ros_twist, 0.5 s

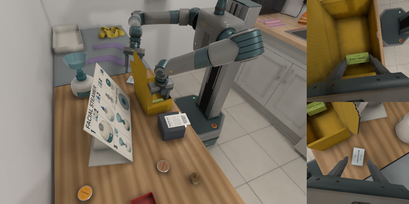R 623 1 60, 19 28 -94, 84 -55 0, 78. L 553 309 43, 0 -17 -99, -100 -6 1, 84. Base. Camera 825 978 742, -25 -68 -69, -95 32 3

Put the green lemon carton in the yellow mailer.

right_twist: {linear: {x: 0.000, y: 0.000, z: 0.000}, angular: {x: 0.00, y: 0.00, z: 0.00}}
right_gripper: {position: 0.078}
left_twist: {linear: {x: 0.000, y: 0.000, z: -0.018}, angular: {x: 0.00, y: 0.00, z: 0.00}}
left_gripper: {position: 0.075}
cmd_vel: {linear: {x: 0.000, y: 0.000}, angular: {z: 0.000}}
